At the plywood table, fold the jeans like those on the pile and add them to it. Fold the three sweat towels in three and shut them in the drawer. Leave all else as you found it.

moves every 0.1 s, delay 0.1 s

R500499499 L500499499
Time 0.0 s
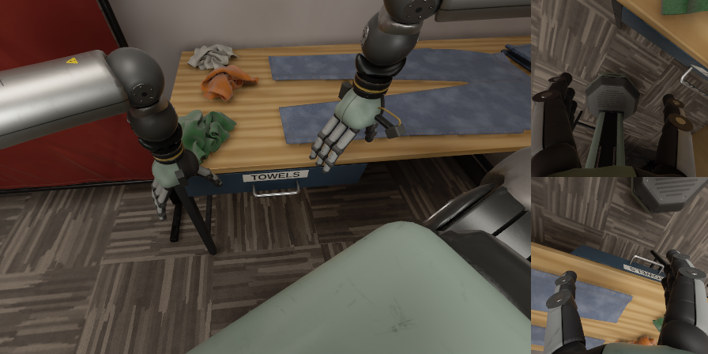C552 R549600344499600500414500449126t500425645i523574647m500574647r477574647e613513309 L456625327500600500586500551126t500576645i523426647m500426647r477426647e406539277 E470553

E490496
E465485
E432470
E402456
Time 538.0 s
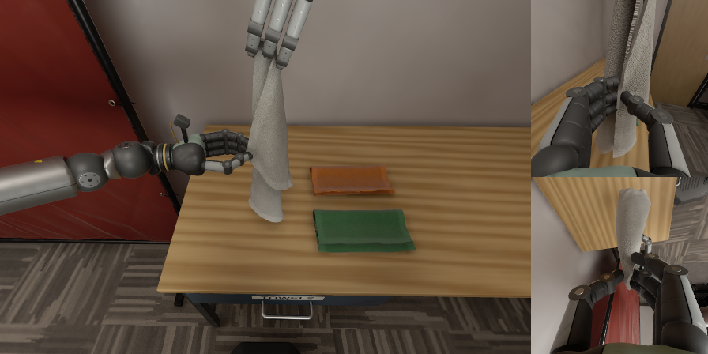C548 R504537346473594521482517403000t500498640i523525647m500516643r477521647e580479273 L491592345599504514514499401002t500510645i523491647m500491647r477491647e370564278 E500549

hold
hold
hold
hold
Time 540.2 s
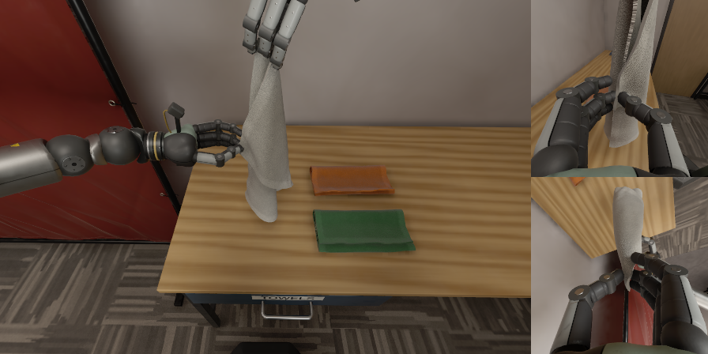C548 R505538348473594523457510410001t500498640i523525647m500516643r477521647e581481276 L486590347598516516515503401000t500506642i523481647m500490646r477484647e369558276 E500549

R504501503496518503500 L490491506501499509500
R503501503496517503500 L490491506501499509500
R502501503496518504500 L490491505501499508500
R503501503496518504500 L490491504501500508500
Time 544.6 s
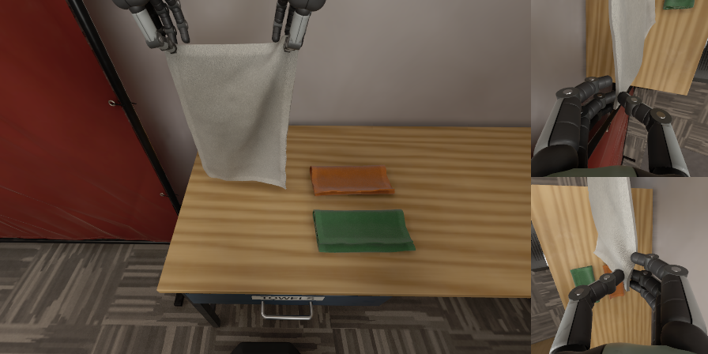C548 R513545368482593532503468595000t500499640i523525647m500516643r477521647e577490290 L458545369520593530502530405000t500506642i523481647m500490646r477484647e408493282 E500549

hold
hold
hold
hold
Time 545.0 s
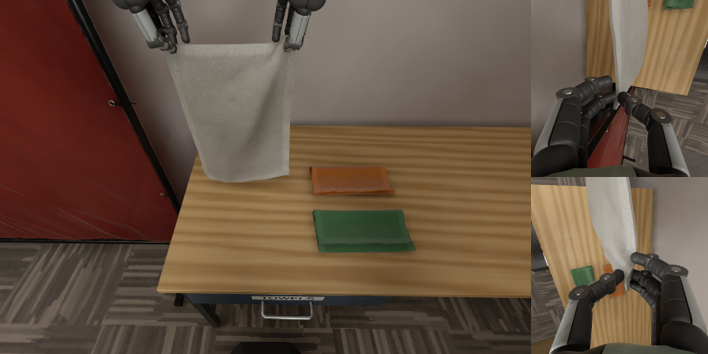C548 R513545369482593532503468595000t500499640i523525647m500516643r477521647e577490290 L458545369520593530502530405000t500506642i523481647m500490646r477484647e408493282 E500549

hold
hold
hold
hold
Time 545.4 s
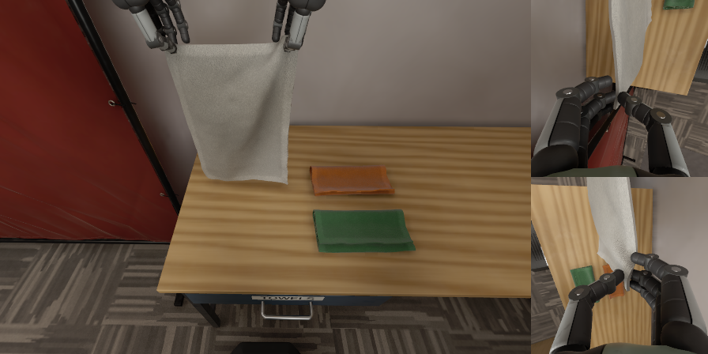C548 R513545368482593532503468595000t500499640i523525647m500516643r477521647e577490290 L458545369520593530502530405000t500506642i523481647m500490646r477484647e408493282 E500549

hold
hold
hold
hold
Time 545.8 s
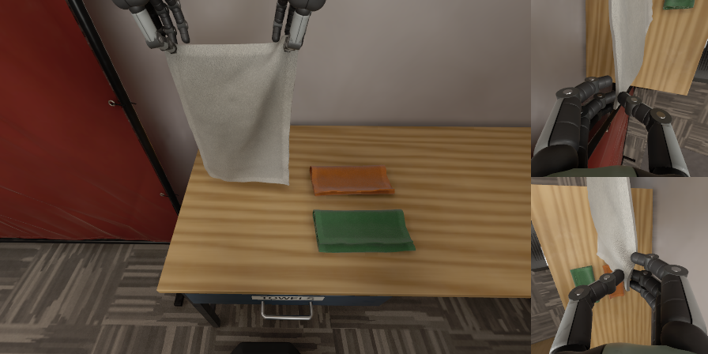C548 R513545368482593532503468595000t500499640i523525647m500516643r477521647e577490290 L458545369520593530502530405000t500506642i523481647m500490646r477484647e408493282 E500549

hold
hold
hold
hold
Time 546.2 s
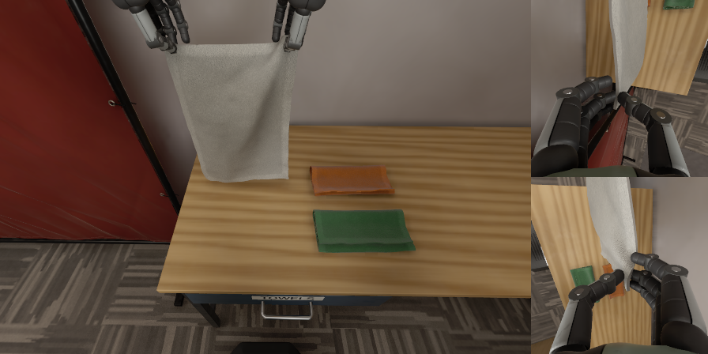C548 R513545368482593532503468595000t500499640i523525647m500516643r477521647e577490290 L458545369520593530502530405000t500506642i523481647m500490646r477484647e408493282 E500549

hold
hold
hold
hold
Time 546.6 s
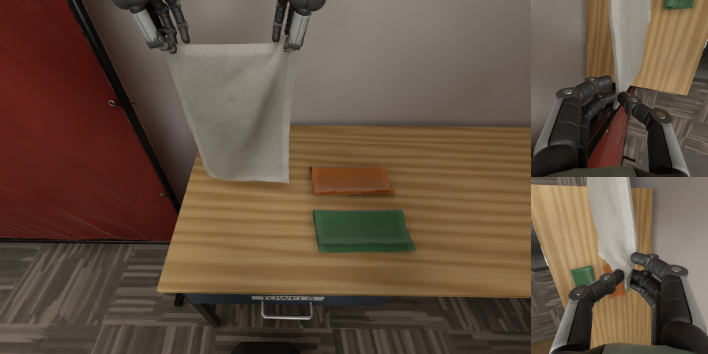C548 R513545368482593532503468595000t500499640i523525647m500516643r477521647e577490290 L458545369520593530502530405000t500506642i523481647m500490646r477484647e408493282 E500549

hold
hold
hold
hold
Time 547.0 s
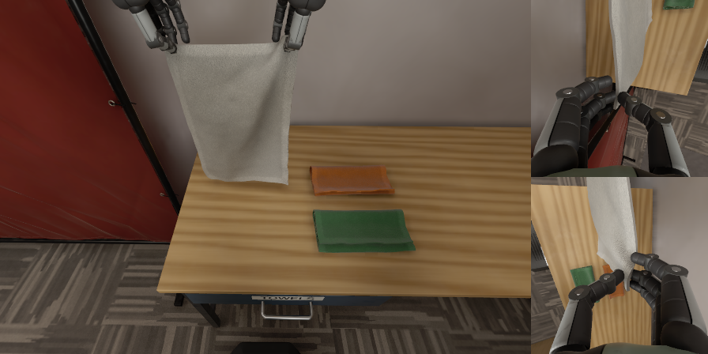C548 R513545368482593532503468595000t500499640i523525647m500516643r477521647e577490290 L458545369520593530502530405000t500506642i523481647m500490646r477484647e408493282 E500549

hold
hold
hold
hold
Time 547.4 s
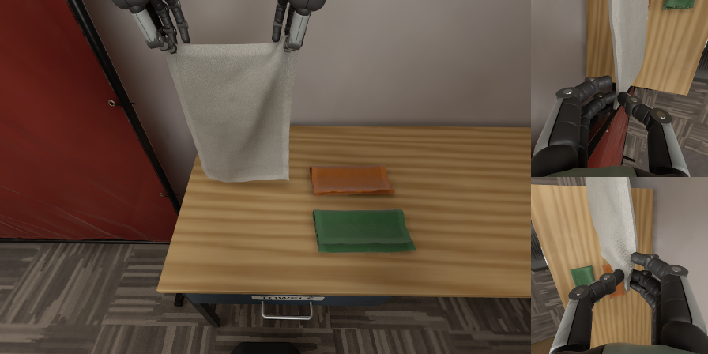C548 R513545368482593532503468595000t500499640i523525647m500516643r477521647e577490290 L458545369520593530502530405000t500506642i523481647m500490646r477484647e408493282 E500549

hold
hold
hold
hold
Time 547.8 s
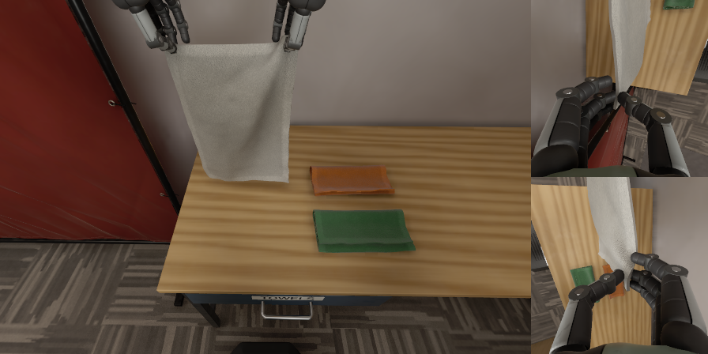C548 R513545368482593532503468595000t500499640i523525647m500516643r477521647e577490290 L458545369520593530502530405000t500506642i523481647m500490646r477484647e408493282 E500549

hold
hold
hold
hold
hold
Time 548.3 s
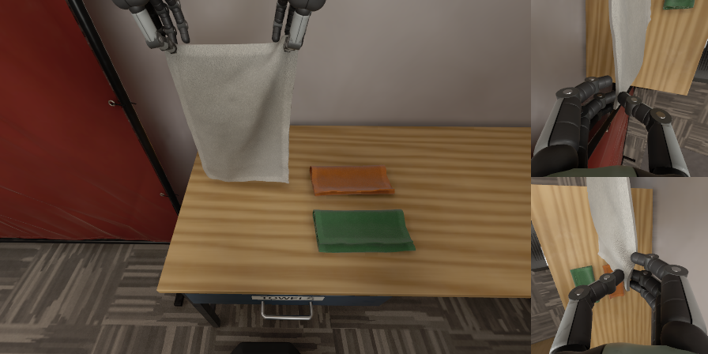C548 R513545368482593532503468595000t500499640i523525647m500516643r477521647e577490290 L458545369520593530502530405000t500506642i523481647m500490646r477484647e408493282 E500549

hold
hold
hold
R501503505501500500500 L501504506
R501508514502501500500 L501509514502500500500
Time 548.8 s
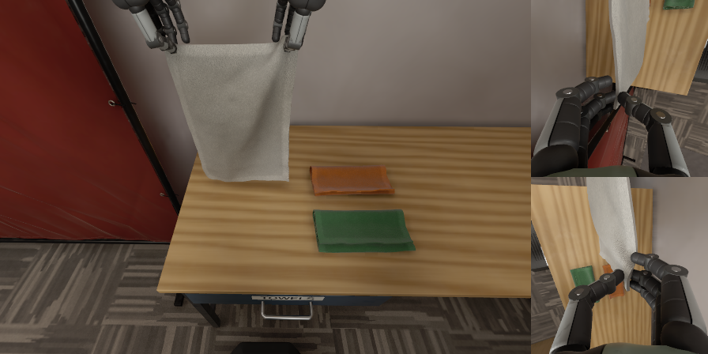C548 R513545368482593532503468595000t500499640i523525647m500516643r477521647e577490290 L458545369520593530502530405000t500506642i523481647m500490646r477484647e408493282 E500549

R501514524503501501500 L501514524503500500500
R501518530504500501500 L500517530504499500500
R502520532504500501500e493513515 L501519532505499500500
R502520530504501501500 L501520530505500499500
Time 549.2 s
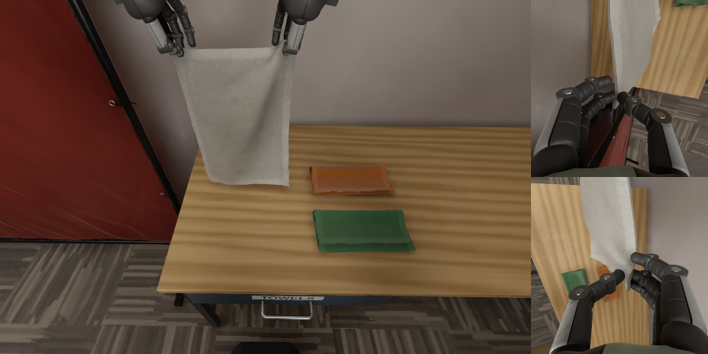C548 R513551379482592535504465594000t500499640i523525647m500516643r477521647e575495295 L459551379519592533503534406000t500506642i523481647m500490646r477483647e410497288 E500549

R501523524504501501500 L500524524505500499500
R501529517503500501500 L500530517
R501533506 L501534505e495515509
R501535494500500500500 L501534494500500500500e491512504
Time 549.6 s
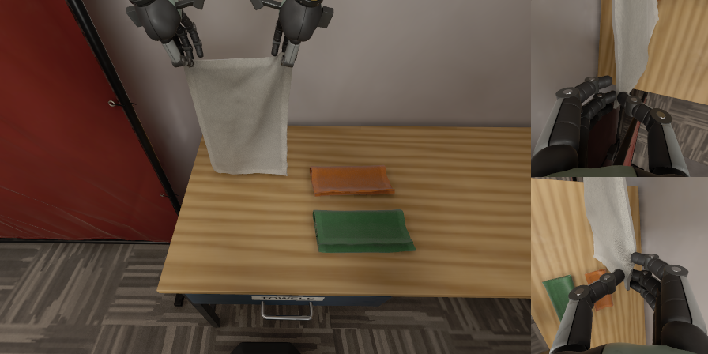C548 R514563390481590539505461592000t500499640i523525647m500516643r477521647e574501301 L458563391520590539503539408000t500505642i523481647m500490646r477483647e410504295 E500549

R501531481497499500500 L500530482497500500500
R500524472495497501500 L500524472495500499500
R500518466494496502500e517504499 L500518466494501499500
R501515464494496502500e517502497 L499515463493501499500
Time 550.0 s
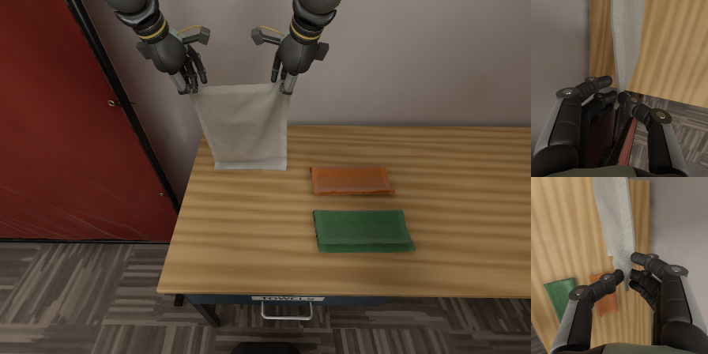C548 R513577384480591536503464593000t500499640i523525647m500516643r477521647e581506303 L459577384520591535503535406000t500505642i523481647m500490646r477483647e404508294 E500549

R501515464493497502500 L500515464493501499500
R501519466493497501500 L500518466493501499500
R501523469494497501500 L500522469492501500500
R500525470494497502500 L500525471493501500500e492508499
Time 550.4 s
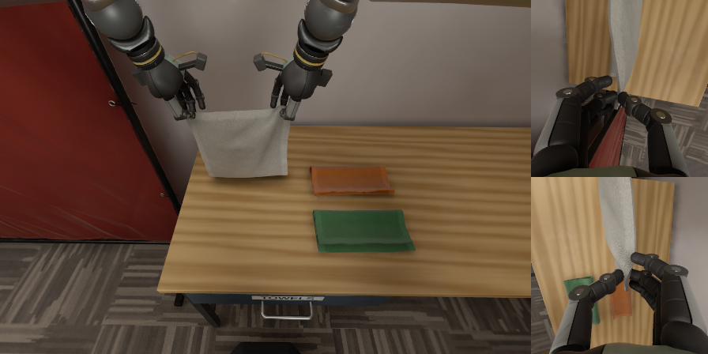C548 R513584369476594526499473596000t500499640i523525647m500516643r477521647e589508302 L458585369522594525502525403000t500505642i523481647m500490646r477483647e396511291 E500549

R500526470493497502500 L500526471493501499500e491509498
R501525470493497501500 L500524470493501499500e490510499
R500525471494497501500 L500524470493501499500e491511500
R500526470494497502500 L500525470494501499500
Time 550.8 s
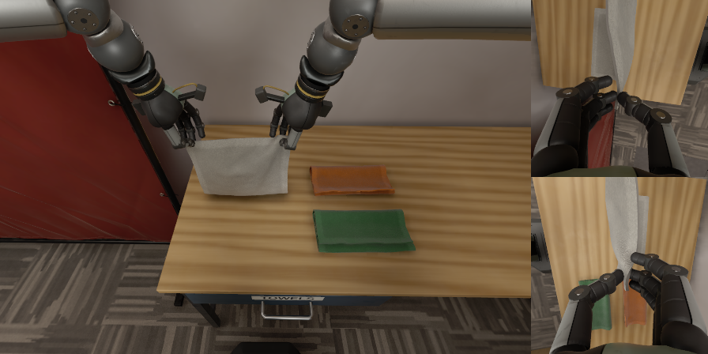C548 R513596356473595516495482598000t500499640i523525647m500516643r477521647e595513303 L458596356523596515501515401000t500505642i523481647m500490646r477483647e392515289 E500549

R501526470494497502500e508513503 L499526470494501499500
R501525471494497501500 L500525470493501500500
R500525470494497500500 L500525470493501500500
R500525469494498501500 L500524470493501500500
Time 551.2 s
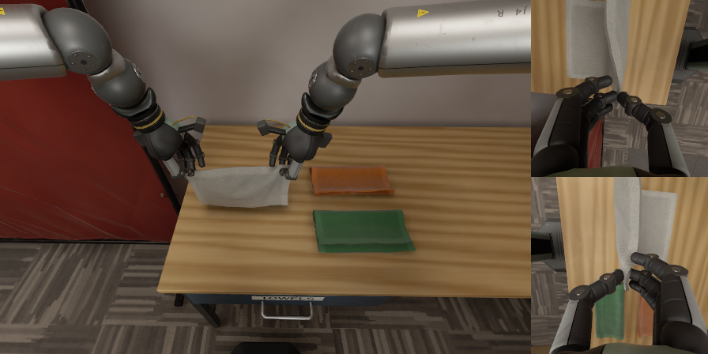C548 R513608343471595506491491599000t500498640i523525647m500516643r477521647e599519304 L458608343525597505500505400000t500505642i523481647m500490646r477483647e387520289 E500549

R500524470494498501500 L500524470494501500500
R501524470494498500500e501512504 L500524470494501500500
R501524469494498500500 L500524469493501500500e492520502
R500523470494498500500 L500523470494500500500e495520503
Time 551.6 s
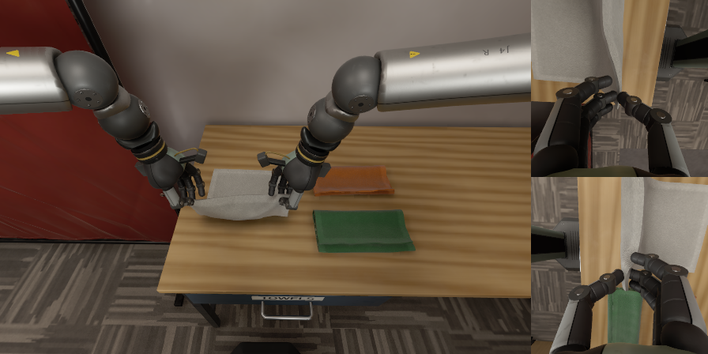C548 R513619330470595496488500599000t500498640i523525647m500516643r477521647e601525305 L458619330525597495498496400000t500505642i523481647m500490646r477483647e384526289 E500549

R500521474495498500500 L500521474494500500500e497515503
R500518478496498500500e502520505 L500518478495501500500e498510503
R500513483496499500500e503519504 L501513483497501500500e499507503
R501509487e502513503 L501509487498500500500e500504501
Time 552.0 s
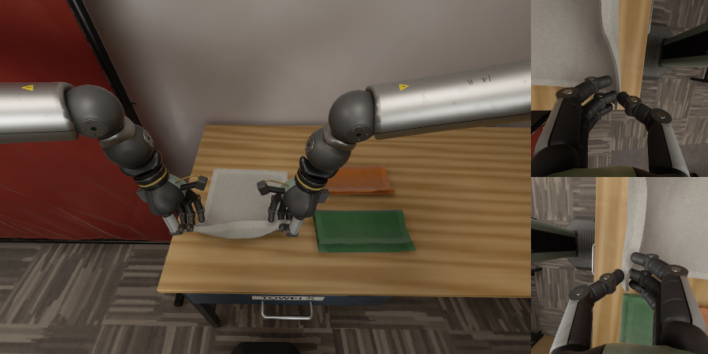C548 R513629319471595488485507599000t500498640i523525647m500516643r477521647e602532308 L458628319525596487498487401000t500505642i523481647m500490646r477483647e382533289 E500549

R501504493499500500500 L500504493e500502501
L500500497
hold
hold
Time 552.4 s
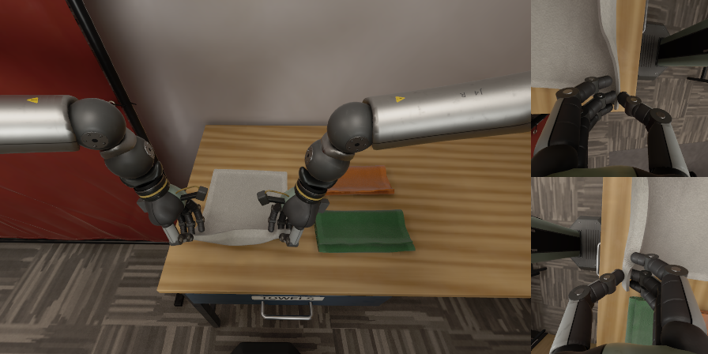C548 R513631315471595486485510598000t500498640i523525647m500516643r477521647e602535308 L458631315525596485498485401000t500505642i523481647m500490646r477483647e381534289 E500549

hold
hold
hold
L500499500
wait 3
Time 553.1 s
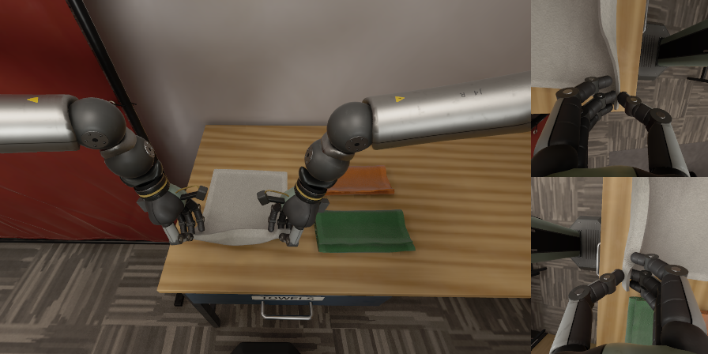C548 R513631315471595486485510598000t500498640i523525647m500516643r477521647e602535308 L458631316525596485498485401000t500505642i523481647m500490646r477483647e381534289 E500549

R501500504499500500500 L501500506499501500500
R501500511498501499500 L501501514498501500500
R502501518496502498500 L501502523497500501500
R503503523495502498500 L500503529497500501500
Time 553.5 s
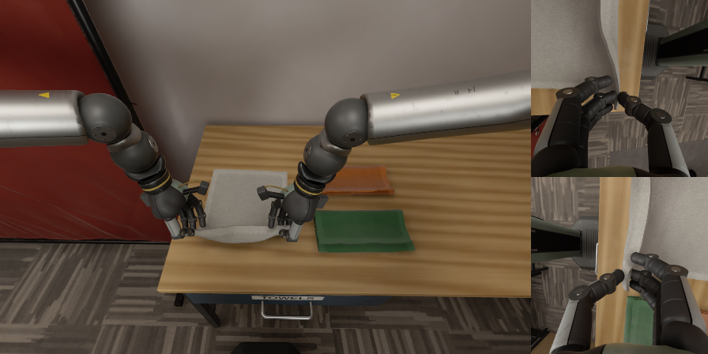C548 R513632319471595484486512598000t500498640i523525647m500516643r477521647e601535309 L458632320524595483497483402000t500505642i523481647m500490646r477483647e383534292 E500549

R503505526495502498500 L500505531497501501500
R502507526495503497500 L500507530496501502500
R501509526495503497500e477503510 L501509530496501502500e526510523
R502512526495503497500 L501512529496500501500
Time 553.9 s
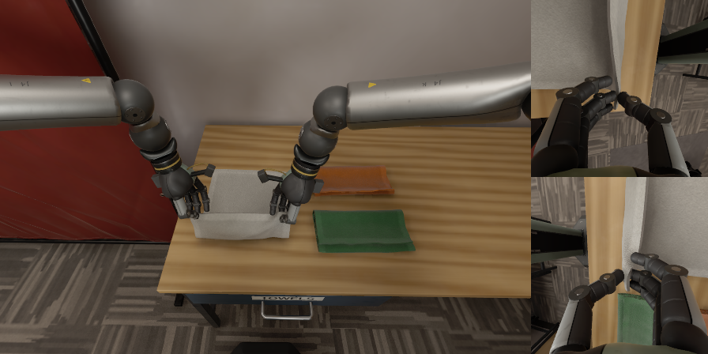C548 R514635330474594477490521597000t500498640i523525647m500516643r477521647e595537312 L457635334522595477496477403000t500505642i523481647m500490646r477483647e392535300 E500549

R502514525495503497500 L501515527496500501500
R501517524495502497500e475519511 L501517526496501502500
R501519523496502497500e471521510 L501520524496501502500
R501521521496502497500e467519509 L502521523496501501500
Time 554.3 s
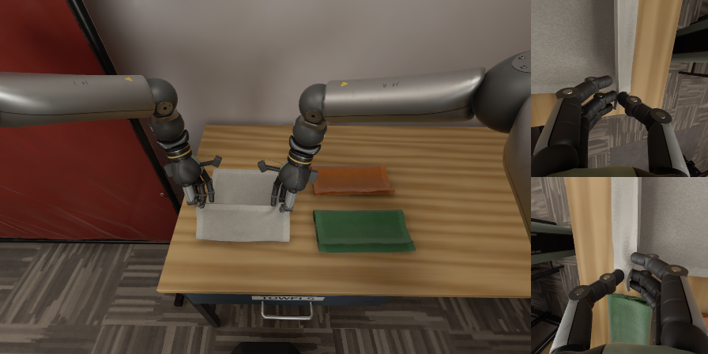C548 R514641341477593470495530595000t500498640i523525647m500516643r477521647e585541316 L458641346520593470496470405000t500505642i523481647m500490646r477483647e404540309 E500549

R501523520495501497500e463523509 L501523521495501501500
R501524517495501497500e461526506 L500524518495500502500
R501523513496501497500e462524504 L500524515496500502500
R500519511497501497500e462520503 L501519511497501502500
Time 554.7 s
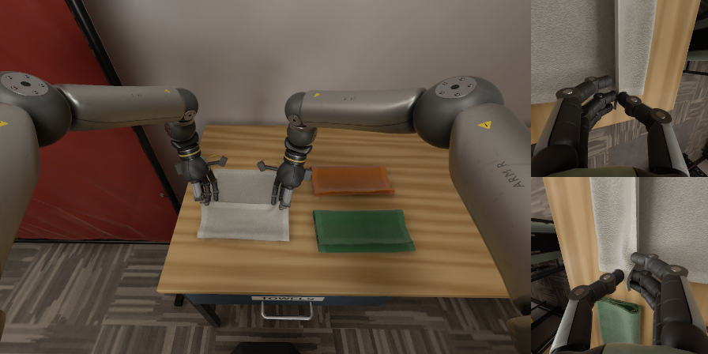C548 R515652350481591463498537593000t500498640i523525647m500516643r477521647e570551319 L458653355518591462496462408000t500505642i523481647m500490646r477483647e422548316 E500549

R500515507498501498500 L501514507498501502500
R500510504498501499500 L501510504
R501504502 L500504501
L500501499
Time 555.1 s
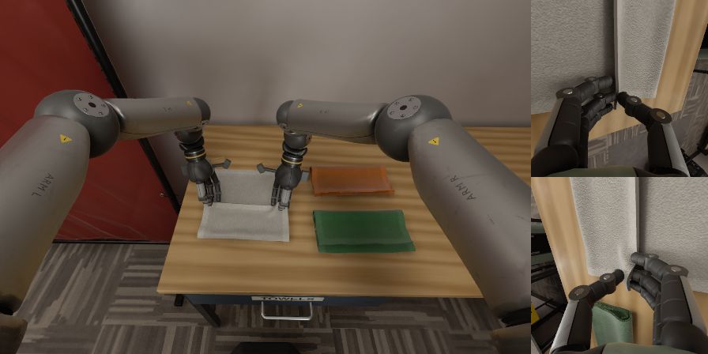C548 R514659353483590459500541591000t500498640i523525647m500516643r477521647e558558320 L458659359516590459495459409000t500505642i523481647m500490646r477483647e435556319 E500549

hold
hold
hold
hold
L500499497
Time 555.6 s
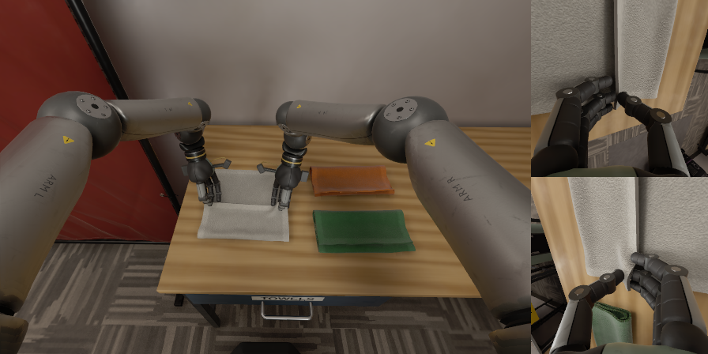C548 R515659353483590459500541591000t500498640i523525647m500516643r477521647e557558320 L458659359516590459495460409000t500505642i523481647m500490646r477483647e435556319 E500549

L500499496
hold
hold
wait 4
R501499501 L500499502
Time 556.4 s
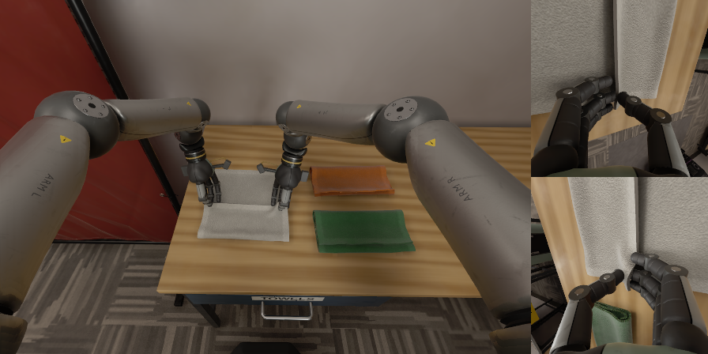C548 R515659353483590460500541591000t500498640i523525647m500516643r477521647e558558320 L458659358516590459495460409000t500505642i523481647m500490646r477483647e435556319 E500549

R501499504 L500499506
R501500506 L500500507
R501500506 L500500506
hold
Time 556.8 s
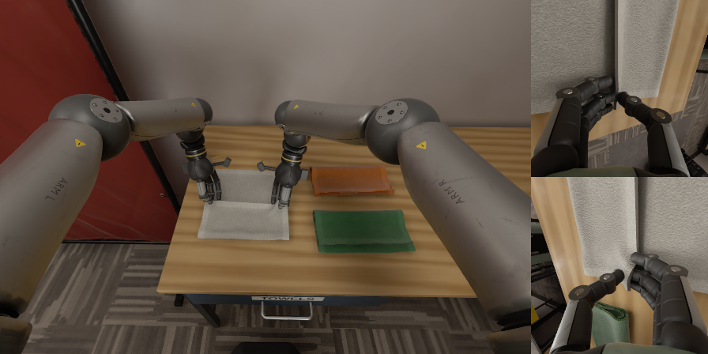C548 R515659356483590459500541591000t500498640i523525647m500516643r477521647e554559319 L458659361516590459495460409000t500505642i523481647m500490646r477483647e439558320 E500549

hold
hold
hold
L500499498
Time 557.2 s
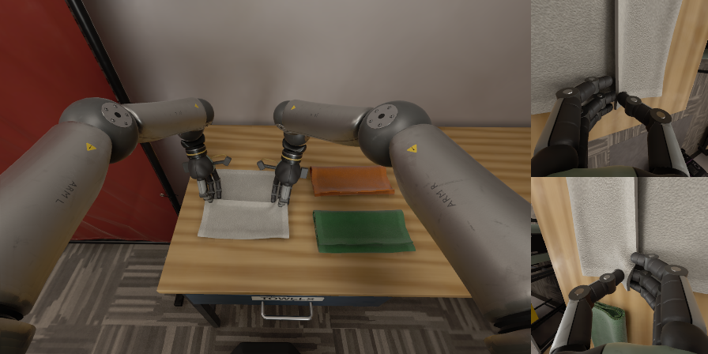C548 R515659357483590459500541591000t500498640i523525647m500516643r477521647e552560319 L458659362516590459495460409000t500505642i523481647m500490646r477483647e441559320 E500549

hold
hold
R502499497
hold
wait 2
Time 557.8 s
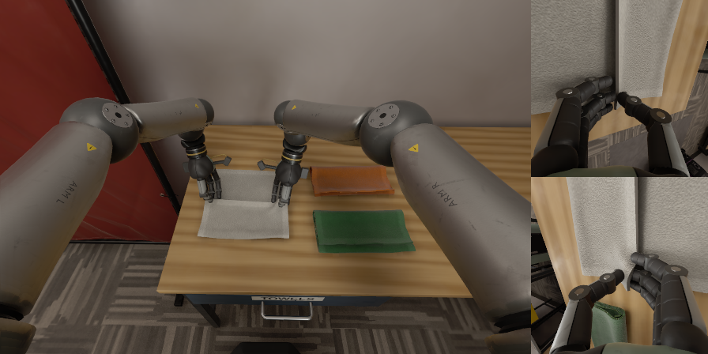C548 R515659357483590459500541591000t500498640i523525647m500516643r477521647e553560319 L458659362516590459495460409000t500505642i523481647m500490646r477483647e441559320 E500549

R501499499502499500500t500476506i500494500m500504504r500498500 L500498499501500501500t500515504i500503500m500492501
R500498501503499499500t500468506i500497500m500508505r500502500 L500497501503500501500t500522504i500499500m500487500r500497500
R501497503505499499500t500462504i500501500m500514504r500505500 L501496503505499501500t500528503i500496500m500483500r500493500
R500495505507498499500t500483501i500505500m500509501 L501496505506499501500t500519501i500492500m500486500r500490500
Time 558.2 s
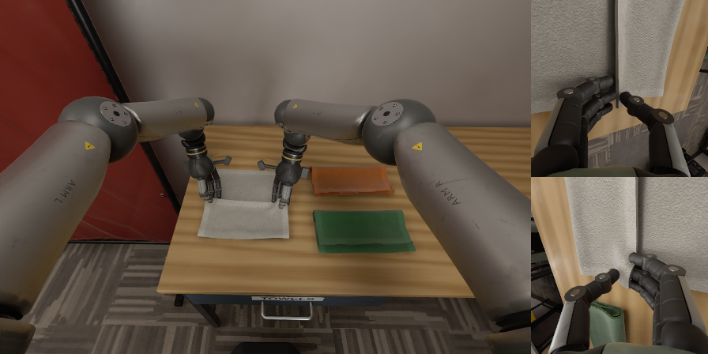C548 R515659357484591461499539592016t500485644i523521647m500519646r477521647e553559319 L458659363515591461496461408010t500513644i523482647m500485647r477483647e440558320 E500549

R500495507507500498500t500497500m500503499 L501495506506499502500t500508500m500493500
R500495509506502497500t500505500 L501495507506499503500t500501500m500498500
R500496510506502496500 L502495508507498504500t500498500
R500496511506503496500 L502496508507498504500
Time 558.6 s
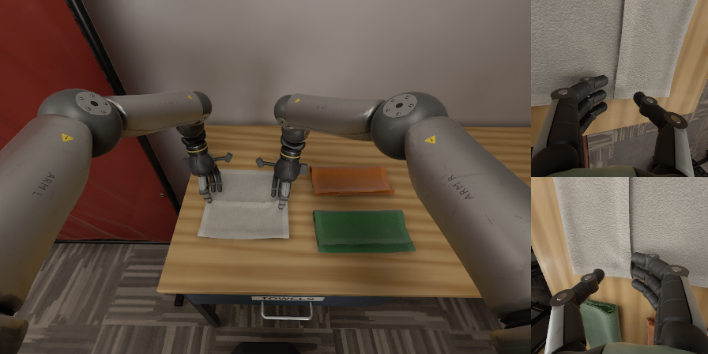C548 R515657362487595470501530595040t500469645i523526647m500527647r477526647e556556320 L458657367513594470498470405039t500530645i523475647m500473646r477474647e436555319 E500549

R500495512506503496500e491504498 L502496508506498503500
R501495512506503497500e492505500 L503496508506498503500
R501496509505503497500 L503495507505498503500
R501496508505502497500 L502495506505499502500
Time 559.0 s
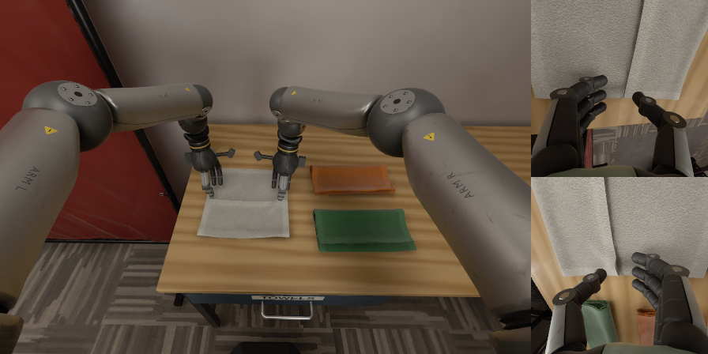C548 R515655368491597479506521597037t500472645i523526647m500526647r477526647e555555319 L459655371509597479503479402038t500529645i523474647m500473646r477473647e434552319 E500549

R500499504504502498500 L501498503503499502500
R500498503 L500498503502499502500e507507502
R501498501501500499500 L501498501e506508502
hold
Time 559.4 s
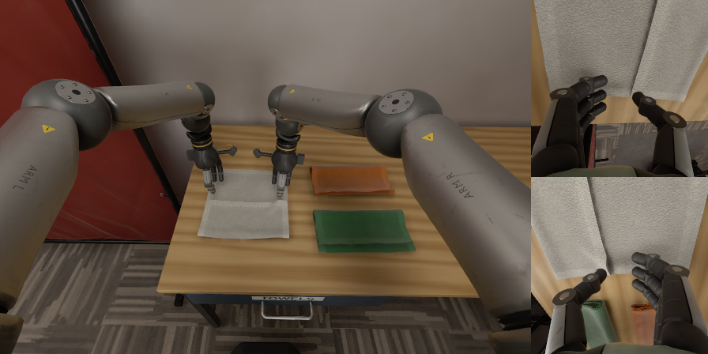C548 R515654371493599485510516598037t500472645i523526647m500526647r477526647e554555320 L459654375506599484505484401038t500528645i523474647m500473646r477473647e434552319 E500549

hold
hold
B501500500
B507500500
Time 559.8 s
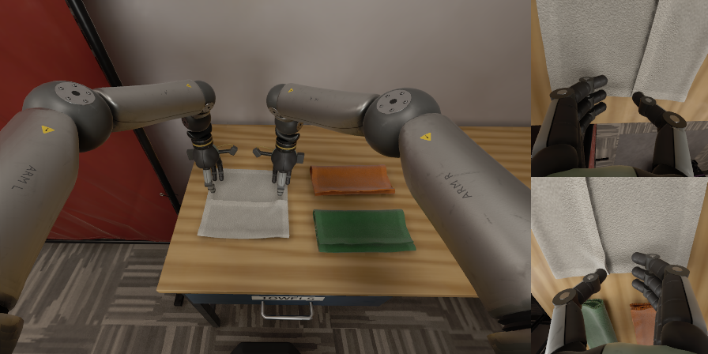C548 R515654371494599485510515598037t500472645i523526647m500526647r477526647e553555319 L459654375506599484505484401038t500528645i523474647m500473646r477473647e434552319 E500549

B518500499
B527501498
B531501497
B529501498
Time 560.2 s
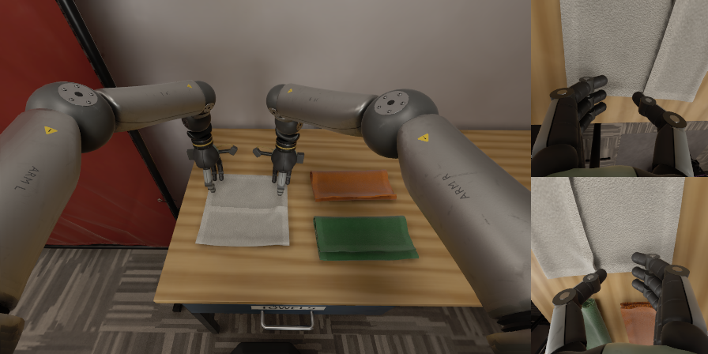C548 R515654372494599485510515598037t500472645i523526647m500526647r477526647e552555318 L459654375505599485505484401038t500528645i523474647m500473646r477473647e434553318 E500549

B520500499
B508500499
hold
L500496494501500500500
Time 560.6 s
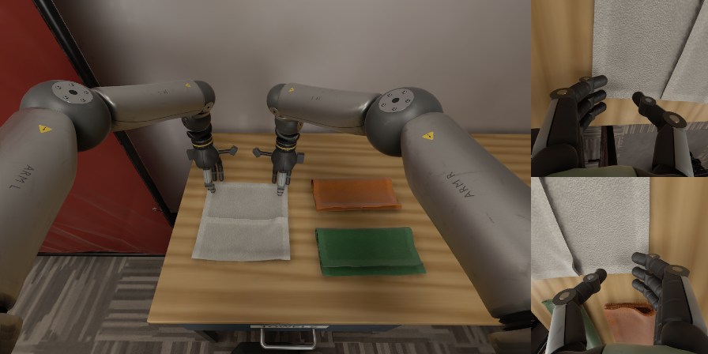C549 R515654370494599485510516598037t500472645i523526647m500526647r477526647e553554318 L459654374505599484505484401038t500528645i523474647m500473646r477473647e433552317 E500549

hold
hold
hold
hold
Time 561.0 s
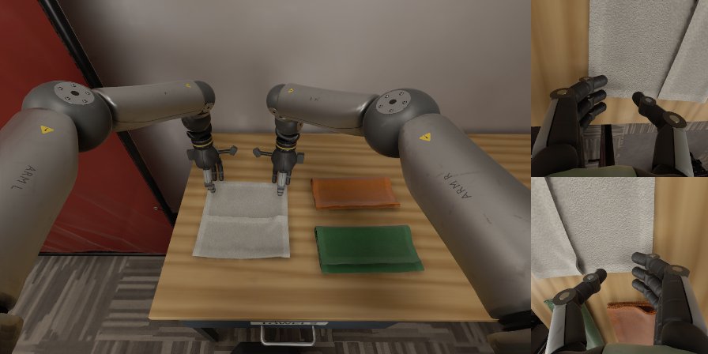C548 R515654372494599485510516598037t500472645i523526647m500526647r477526647e553555319 L459654375506599485505484401038t500528645i523474647m500473646r477473647e434552319 E500549

hold
hold
hold
R500500504501501499500 L501500503502500501500
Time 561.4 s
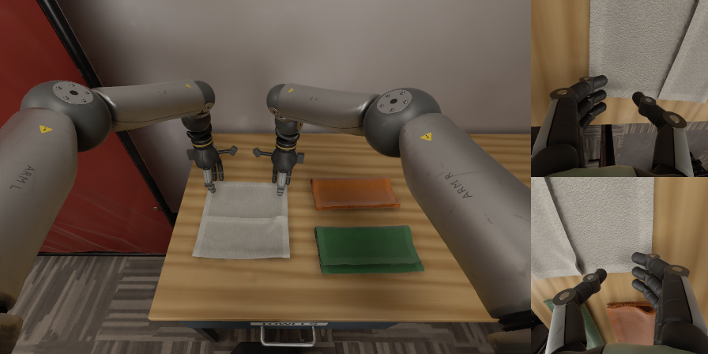C548 R515654372494599485510515598037t500472645i523526647m500526647r477526647e553555320 L459654375506599485505484401038t500528645i523474647m500473646r477473647e433552319 E500549

R499502509503502498500 L503501508503499502500
R499502510503503498500 L503502509503499502500
R500502510503503498500 L503502509503499503500
R500503509504503497500 L502503508503499503500
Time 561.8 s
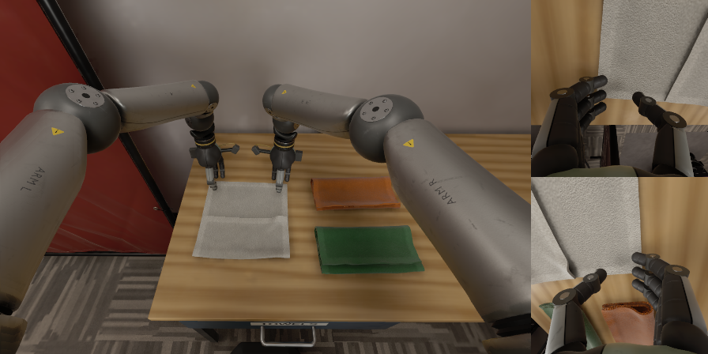C548 R514655376496599488513512598037t500472645i523526647m500526647r477526647e548557319 L460655378503599488506488401038t500528645i523474647m500473646r477473647e436553319 E500549

R499505508 L503504507503499502500
R500508505502501499500 L501507505
R500508502 L500509503
R501505500 L500506501501500500500
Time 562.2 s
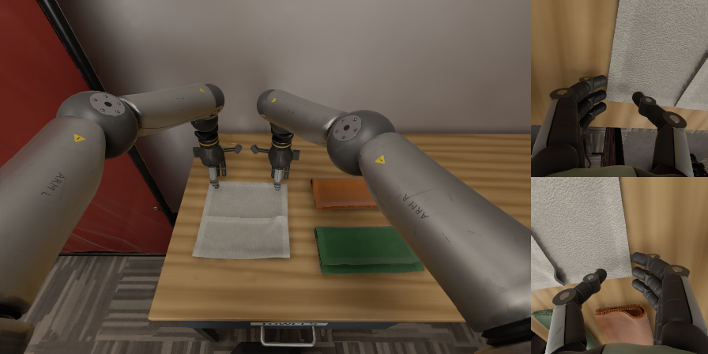C548 R514658380499600492516508598037t500472645i523526647m500526647r477526647e540562317 L460658382501600491508491401038t500528645i523474647m500473646r477473647e442557320 E500549

R501501498 L501501499
hold
hold
hold
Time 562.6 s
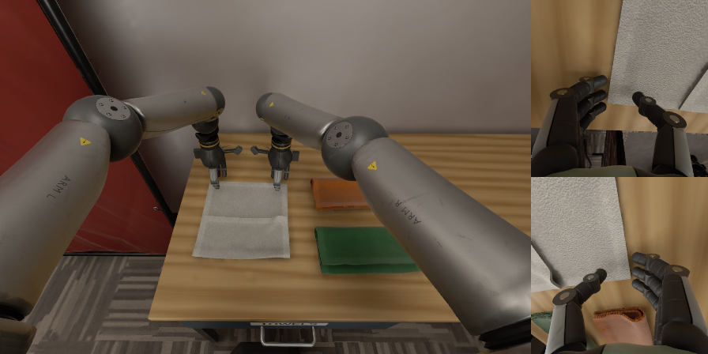C548 R514659381499600492516508598037t500472645i523526647m500526647r477526647e538564316 L461659383501600492508492401038t500528645i523474647m500473646r477473647e443558320 E500549

hold
hold
R502498496
hold
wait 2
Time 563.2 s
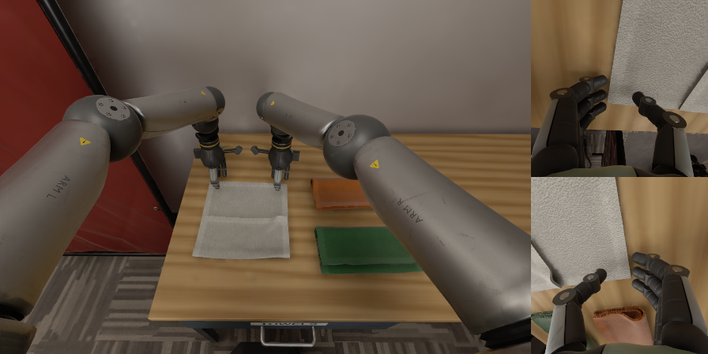C548 R514659381499600492516508598037t500472645i523526647m500526647r477526647e538564316 L461659383501600492508492401038t500528645i523474647m500473646r477473647e443558320 E500549

R501502496 L500502497
R501505496 L500504497
R500506497 L500505498
R500505497 L500505498e510514499
R501505496 L500505497e509514499
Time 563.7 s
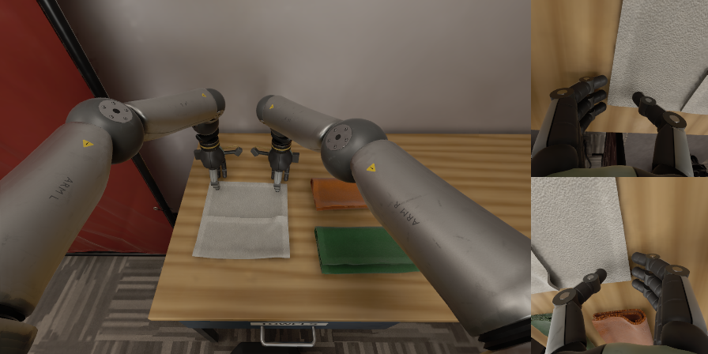C548 R514661380499600492516508598037t500472645i523526647m500526647r477526647e537566315 L461661383501600492508492401038t500528645i523474647m500473646r477473647e443560320 E500549

R501505497 L500505497e508510499
R501502497 Le507506500
hold
hold
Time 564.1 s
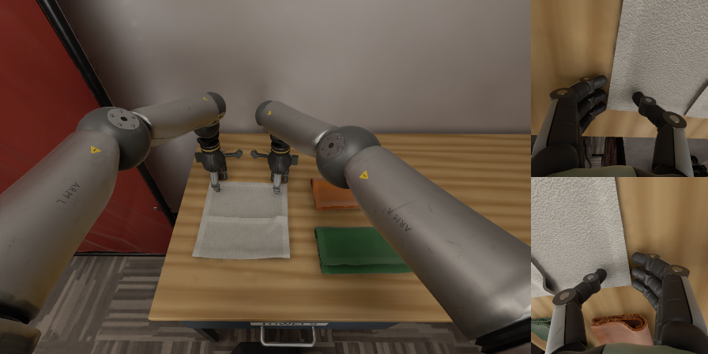C548 R514664380499600492516508598037t500472645i523526647m500526647r477526647e536568315 L461664383501600492508492401038t500528645i523474647m500473646r477473647e445563319 E500549

hold
hold
R502500497 L500500497
R501501497 L500502497
L500503497
